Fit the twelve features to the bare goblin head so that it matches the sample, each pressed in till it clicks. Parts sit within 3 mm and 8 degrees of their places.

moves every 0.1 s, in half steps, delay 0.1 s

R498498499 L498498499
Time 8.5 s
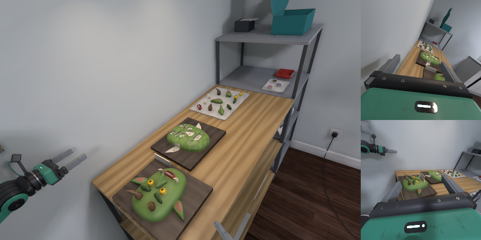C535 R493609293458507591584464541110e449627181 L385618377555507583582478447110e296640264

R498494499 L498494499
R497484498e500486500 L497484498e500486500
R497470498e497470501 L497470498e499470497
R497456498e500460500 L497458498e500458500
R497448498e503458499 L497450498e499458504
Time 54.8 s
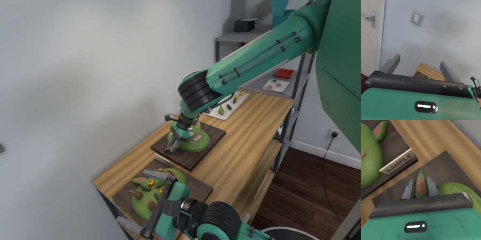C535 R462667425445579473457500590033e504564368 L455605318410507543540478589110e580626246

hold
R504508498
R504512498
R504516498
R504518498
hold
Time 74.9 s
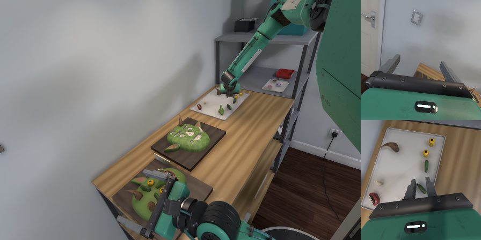C535 R559655525518580557595500470026e605538484 L455605319410507543540478589110e580626246

R537528545503516499500
R524524526500510500500
R514516512500506500500
R504506501
R501500498
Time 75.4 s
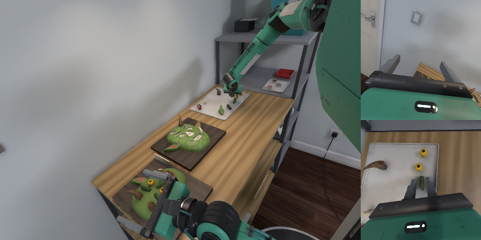C535 R568662536526580554590500457026e604544483 L455605319410507543540478589110e580626246

hold
hold
R504504501503500499500
R505512503504500501500
R505518503
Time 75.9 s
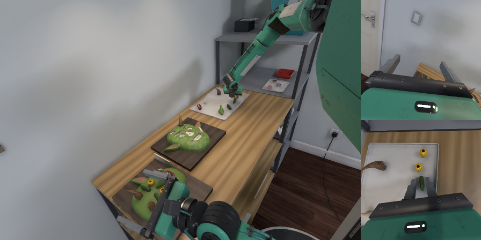C535 R568664537526579555590500457026e604545483 L455605319410507543540478589110e580626246

R503516499
R502512497
R501506498
R501504498
hold
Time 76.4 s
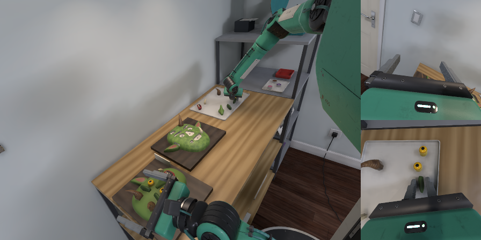C535 R569668537526579556590501457026e603549482 L455605319410507543540478589110e580626246

hold
R502496497502500501474
hold
R501498498
R501498498
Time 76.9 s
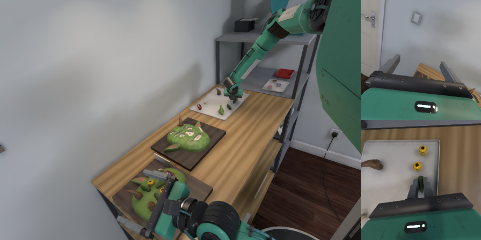C535 R569668537526578556590501457014e603550482 L455605319410507543540478589110e580626246

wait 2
R497480493500506500500
R492460487500512500500
R479448474500528500500
R466446460500542500500
R456450451500552500500
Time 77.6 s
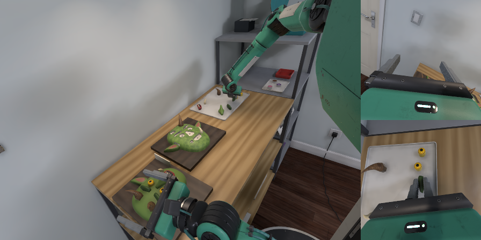C535 R566661534532579553585502447014e603546483 L455605319410507543540478589110e580626246

R454460447498556499500
R454468447498558499500
R454474447500556500500e457532492
R454476447500556500500e456534490
R452476446500556500500
